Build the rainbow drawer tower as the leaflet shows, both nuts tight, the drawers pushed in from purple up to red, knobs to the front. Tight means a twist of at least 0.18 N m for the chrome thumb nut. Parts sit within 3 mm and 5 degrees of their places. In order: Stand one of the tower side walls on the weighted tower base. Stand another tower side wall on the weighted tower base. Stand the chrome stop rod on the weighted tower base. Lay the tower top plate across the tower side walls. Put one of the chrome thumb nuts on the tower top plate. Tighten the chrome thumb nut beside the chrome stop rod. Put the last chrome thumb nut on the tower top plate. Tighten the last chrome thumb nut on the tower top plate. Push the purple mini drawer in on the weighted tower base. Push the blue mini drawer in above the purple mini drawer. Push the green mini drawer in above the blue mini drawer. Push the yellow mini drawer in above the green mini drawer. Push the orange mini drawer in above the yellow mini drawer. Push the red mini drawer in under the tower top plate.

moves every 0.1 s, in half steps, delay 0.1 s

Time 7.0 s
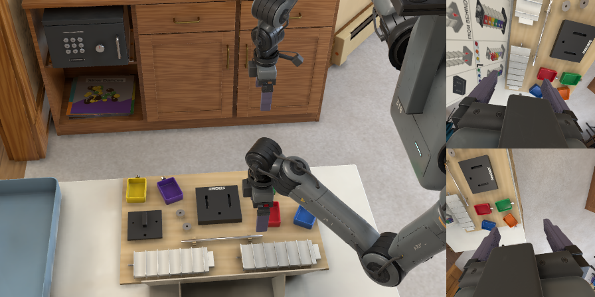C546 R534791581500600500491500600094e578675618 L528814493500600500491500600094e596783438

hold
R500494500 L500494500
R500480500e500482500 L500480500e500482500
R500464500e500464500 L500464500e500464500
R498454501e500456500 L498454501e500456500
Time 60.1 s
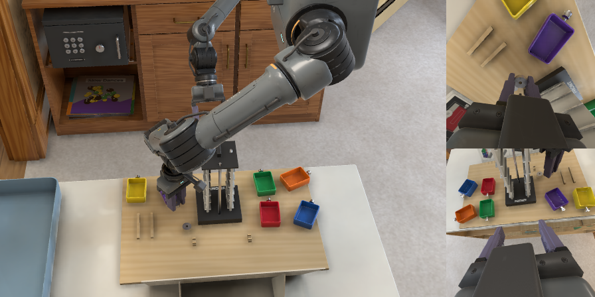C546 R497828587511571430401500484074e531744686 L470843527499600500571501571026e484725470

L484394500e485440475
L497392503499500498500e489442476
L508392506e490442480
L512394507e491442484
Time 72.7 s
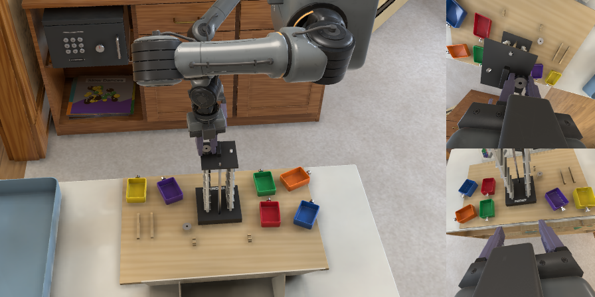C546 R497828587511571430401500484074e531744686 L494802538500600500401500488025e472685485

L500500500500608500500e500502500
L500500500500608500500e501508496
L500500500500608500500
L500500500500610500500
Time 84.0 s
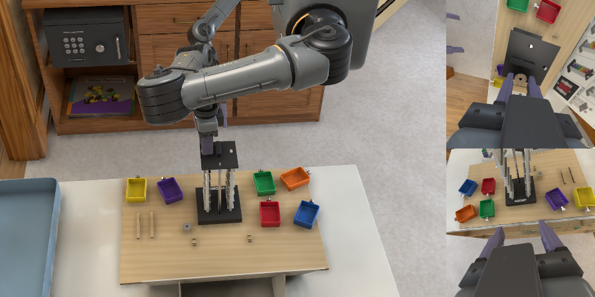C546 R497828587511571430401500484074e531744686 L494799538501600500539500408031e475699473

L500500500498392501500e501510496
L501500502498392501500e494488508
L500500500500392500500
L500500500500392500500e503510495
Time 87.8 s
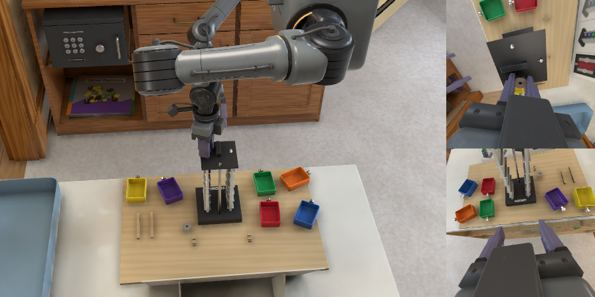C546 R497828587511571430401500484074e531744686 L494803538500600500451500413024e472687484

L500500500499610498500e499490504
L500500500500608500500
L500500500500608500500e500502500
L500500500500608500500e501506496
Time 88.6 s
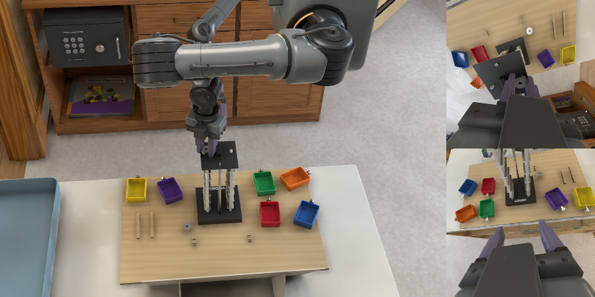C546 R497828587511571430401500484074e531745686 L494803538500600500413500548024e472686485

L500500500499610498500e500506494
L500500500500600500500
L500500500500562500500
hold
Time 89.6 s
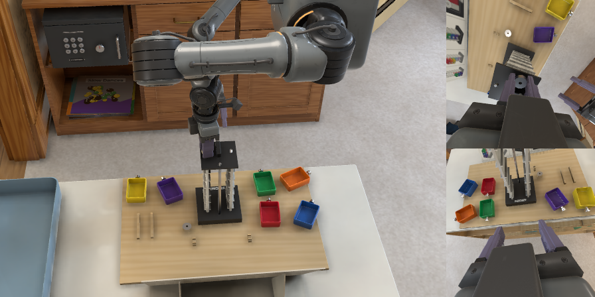C546 R497828587511571430401500484074e531744686 L494803538500600500474500597025e472685485

hold
hold
L500498500
L500486500
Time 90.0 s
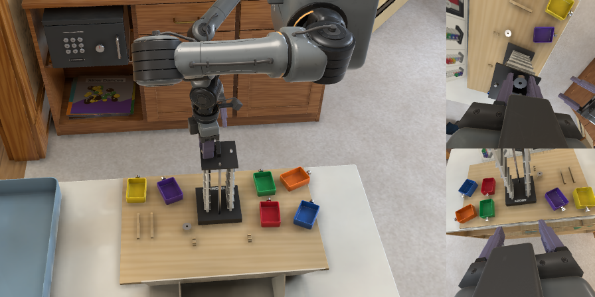C546 R497828587511571430401500484074e531744686 L494802538500600500474500597031e472685485

L500474500500492500500
L500480500500454500500
L500494500500414500500
L502500499500396500500
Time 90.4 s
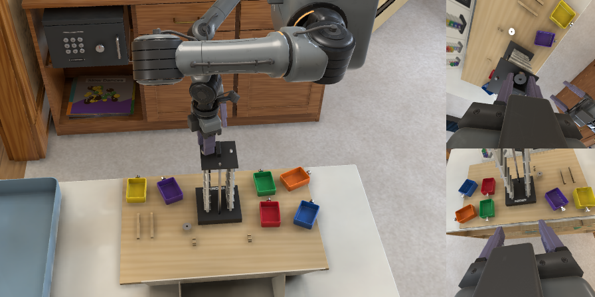C546 R497828587511571430401500484074e531744686 L494799538500600500451500587031e472683484

L500502500500392500500
L498502501500392500500e501522489
L500500500500392500500
L500498500500390500500
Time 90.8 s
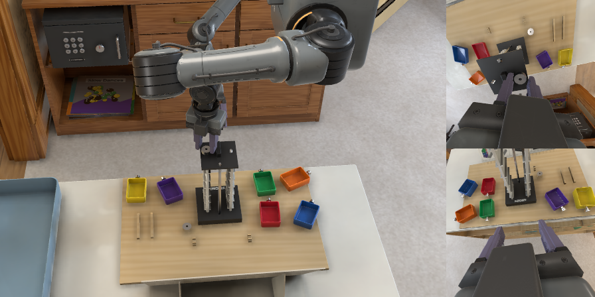C546 R497828587511571430401500484074e531745686 L494799538500600500401500513031e473689479

L500500500500390500500
L500502500500392500500e503520489
L500500500500392500500
L500500500500392500500
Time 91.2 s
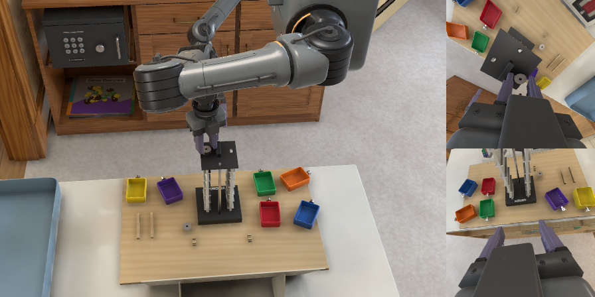C546 R497828587511571430401500484074e531745686 L494799538500600500418500443031e474693477

L500500500500392500500
L500500500498392501500e503518495
L500500500498392501500
L501500502500392500500
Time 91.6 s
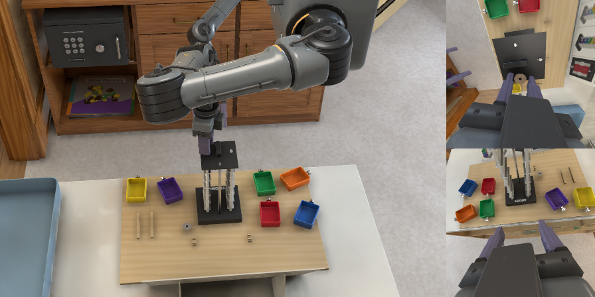C546 R497828587511571430401500484074e531744686 L494799538500600500498500400031e475699474

L500500500500392500500e506520490
L500500500500392500500e499498498
L500500500500392500500e497488505
L500500500500392500500
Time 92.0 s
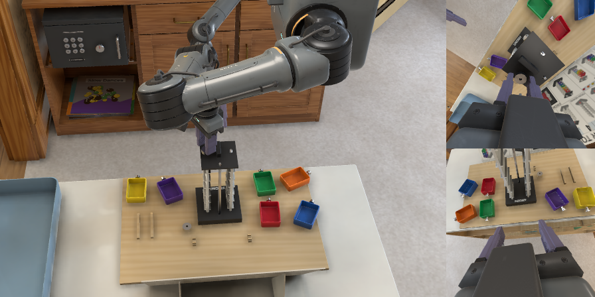C546 R497828587511571430401500484074e531745686 L494799538500600500565500424031e476701473

L500502500500392500500e503510495
L500502500500392500500e497490505
L498500501500392500500
L500498500500392500500e502506499
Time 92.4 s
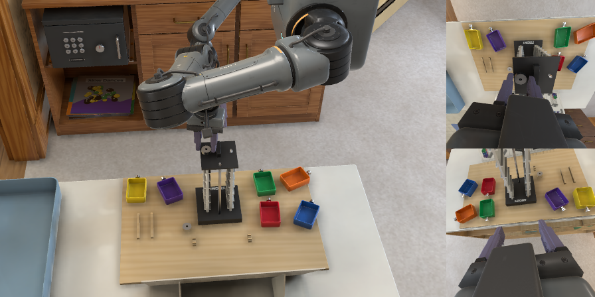C546 R496828587511571430401500484074e531744686 L493799538500600500600500508031e476700473

L502500499500392500500e499498504
L500500500500392500500e498492507
L498502501500398500500
L500510500500438500500
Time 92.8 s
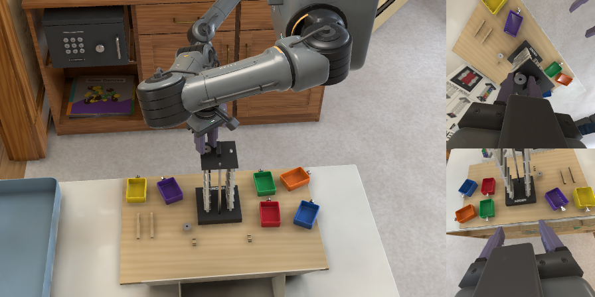C546 R496828587511571430401500484074e531745686 L493799538500600500562500578031e475701473

L502518499500480500500
L500516500
L500512500
hold
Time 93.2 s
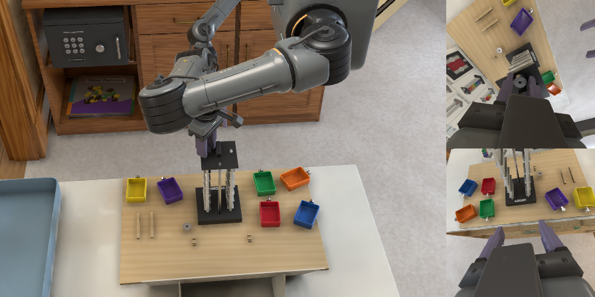C546 R497828587511571430401500484074e531745686 L494802538500600500555500584031e476703473

L502502499
L500500500500500500487
hold
hold
hold
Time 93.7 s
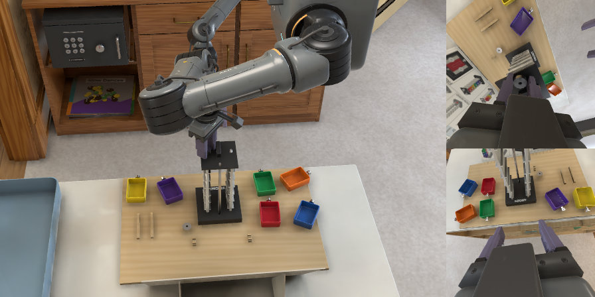C546 R497828587511571430401500484074e531745686 L494803538500600500555500583025e476704473

hold
hold
L500500500500506500493e498494501
L500500500500542500500e495484505
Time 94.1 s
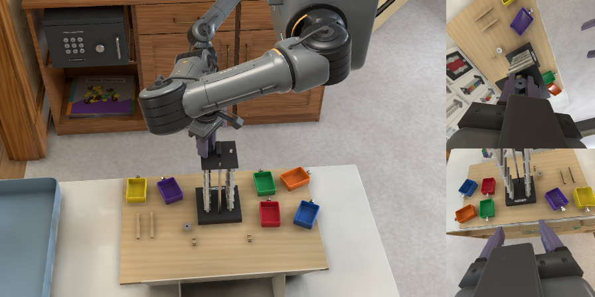C546 R497828587511571430401500484074e531745686 L494803538500600500556500583024e476704473

L500500500500582500500
L500500500500598500500
L500500500500600500500e493476512
L500500500500598500500
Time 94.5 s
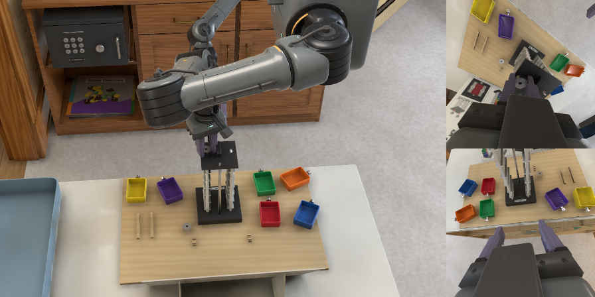C546 R497828587511571430401500484074e531745686 L494803538500600500596500527024e475699475

L500500500500598500500
L500500500500600500500
L500500500500600500500e494474514
L500500500500600500500
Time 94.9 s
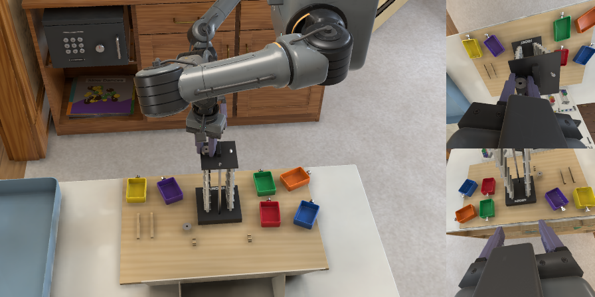C546 R497828587511571430401500484074e531744686 L494803538500600500588500453024e473694478

L500500500500600500500
L500500500500600500500
L500500500500600500500e493476521
L500500500500600500500
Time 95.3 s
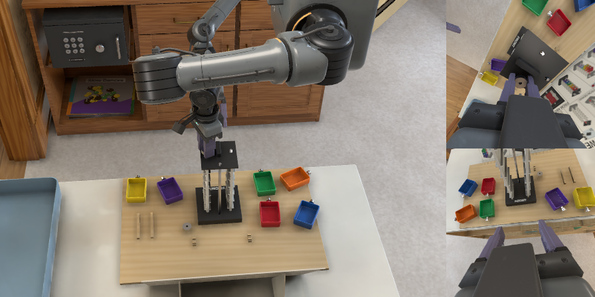C546 R497828587511571430401500484074e531745686 L494803538500600500530500405024e473689481

L500500500500600500500
L502500499500600500500
L500500500500600500500e498496509
L500500500500600500500
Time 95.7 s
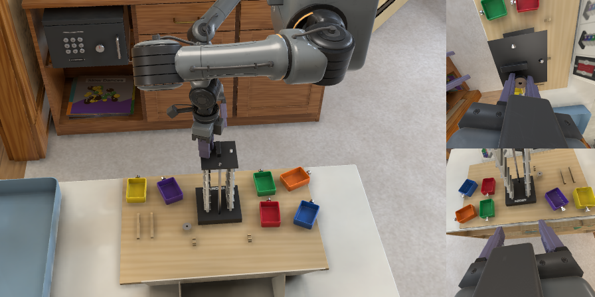C546 R497828587511571430401500484074e531745686 L494803538500600500455500411024e472686484

L500500500500598500500e499496504
L500500500500600500500e501506496
L500500500500600500500
L500500500500600500500e499492504
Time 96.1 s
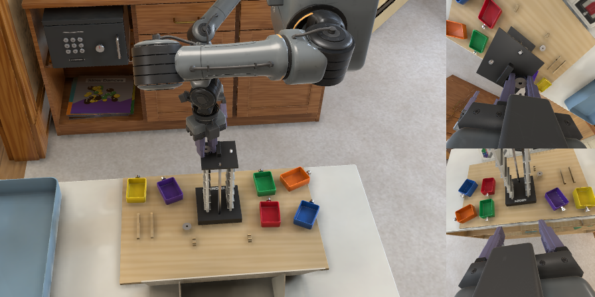C546 R497828586511571430401500484074e531745686 L494803538500600500406500467024e472686485

L500500500500594500500e499506498
L500500500500558500500
hold
hold
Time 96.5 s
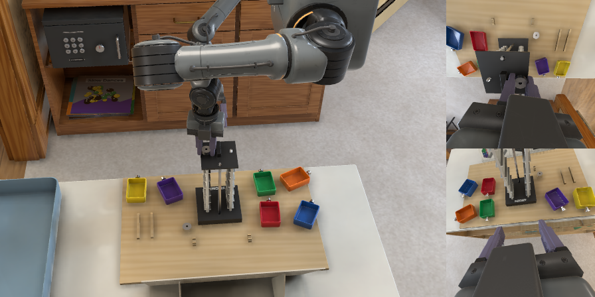C546 R497828587511571430401500484074e531744686 L494803538500600500400500510024e472686484

hold
L500500500500532500500
L500500500500556500500
L500500500500540500500
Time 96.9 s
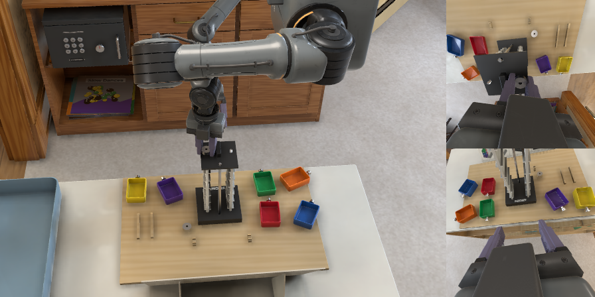C546 R497828587511571430401500484074e531744686 L494803538500600500405500530026e472685485

L500500500500516500500
hold
hold
L500500500500502500510
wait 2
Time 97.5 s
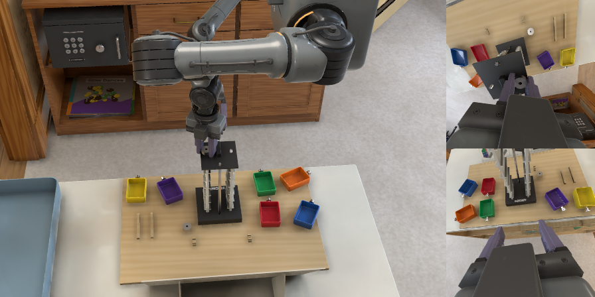C546 R497828587511571430401500484074e531744686 L494803538500600500407500536025e472685486

hold
L500500500500502500503
hold
hold
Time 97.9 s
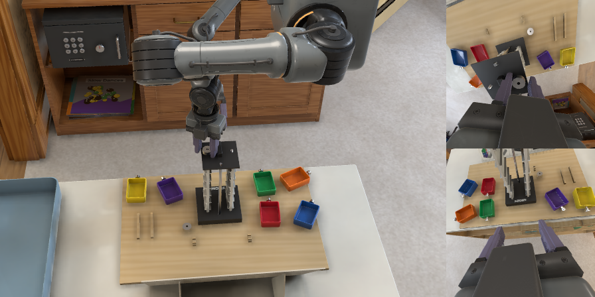C546 R497828587511571430401500484074e531744686 L494803538500600500407500536035e472685486

hold
hold
hold
L500470500
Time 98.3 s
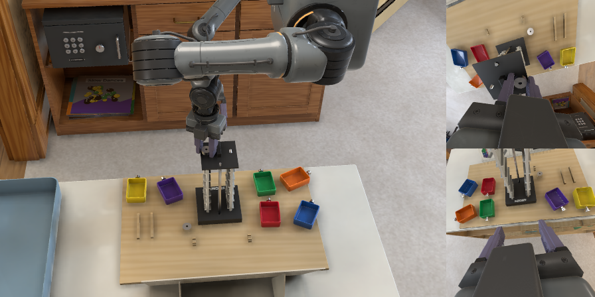C546 R497828587511571430401500484074e531744686 L494803538500600500407500537028e472685486

L498446501500498500500
L488454495500486500500
L476474490500476500500
L467488486500468500500
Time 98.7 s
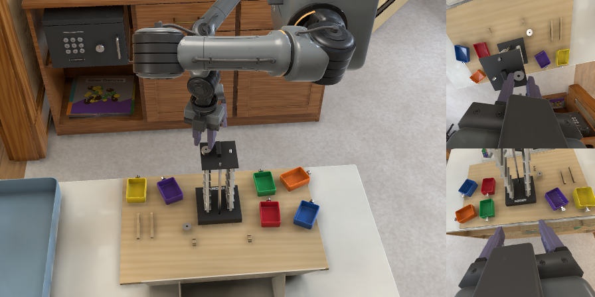C546 R497828587511571430401500484074e531744686 L492794537500600500405500530028e473678483

L463498485500464500500
L463504485500462500500
L463504485500462500500
L462502484500462500500
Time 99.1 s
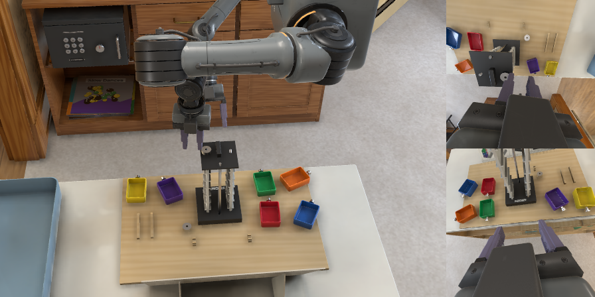C546 R497828587511571430401500484074e531744686 L484794534500600500400500502028e474678477

L463504485500462500500
L465504485500462500500
L465506487500464500500
L467508486500464500500e503504489
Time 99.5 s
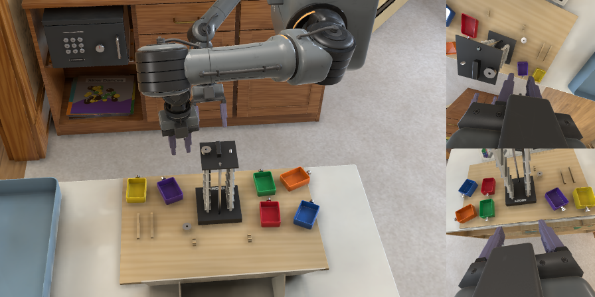C546 R497828587511571430401500484074e531744686 L474795530500600500405500470028e476680471

L470512488500462500500
L472516489500462500500
L477522492500462500515
L477532492501462502500
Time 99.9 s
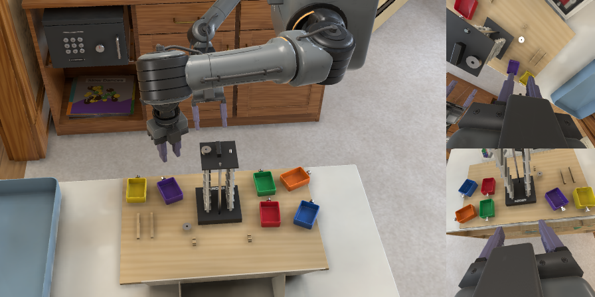C546 R497828587511571430401500484074e531744686 L469798528501600500416501446028e476682470

L479542491500462500500
L484552494500462500500
L489560499499464502500e503570497
L496566499498464501500
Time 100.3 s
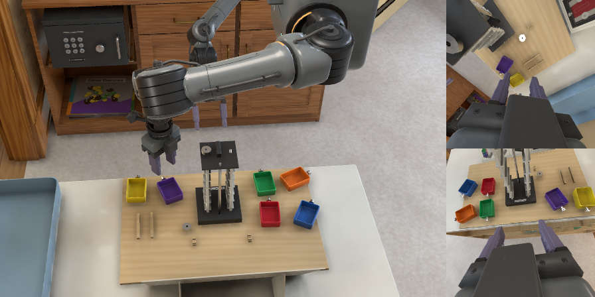C546 R496828587511571430401500484074e531744686 L465808526500600500435500424043e476690469

L498566499500462500500
L496564499501462502500
L499564498501462502500
L507560494500464500500
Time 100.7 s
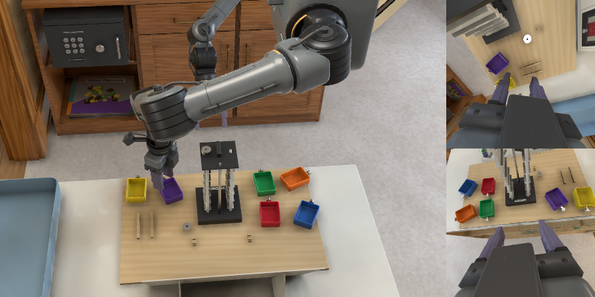C546 R497828587511571430401500484074e531745686 L464825526500600500463500407043e478708470

L513554488500464500500
L524550483501462502500
L537548475501462502500
L548544470500462500500
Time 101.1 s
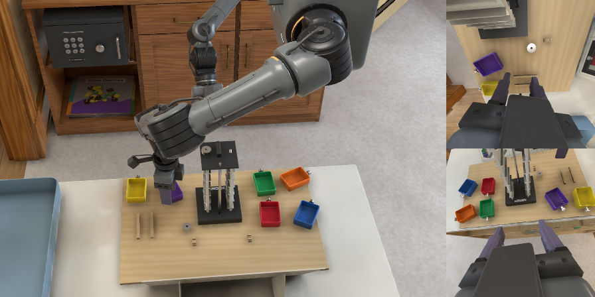C546 R497828587511571430401500484074e531745686 L468835523500600500488500401043e481716469

L553540467500464500500
L544546473500472500500
L532550481500480500500e519530493
L514534492
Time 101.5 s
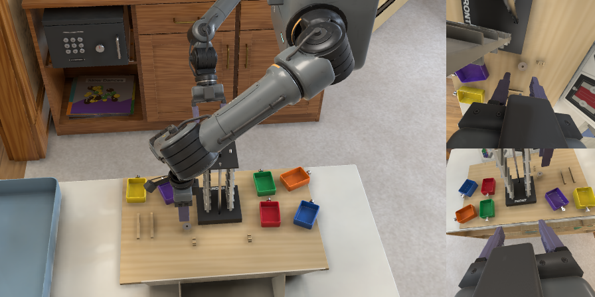C546 R497828587511571430401500484074e531745686 L479847516501600500514500401043e488725462

L503516497
L500506500500500500500
hold
hold
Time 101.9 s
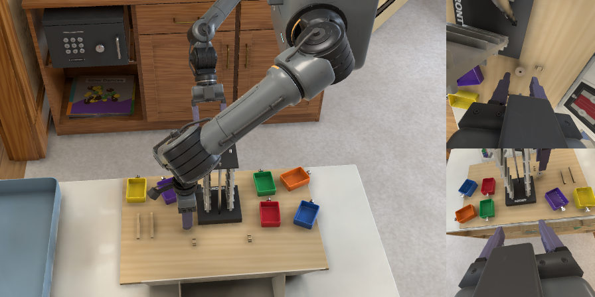C546 R497828587511571430401500484074e531745686 L480849516500600500515500401043e488727463

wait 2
L498532501
L498560501501502502500
L502558501
L500540500
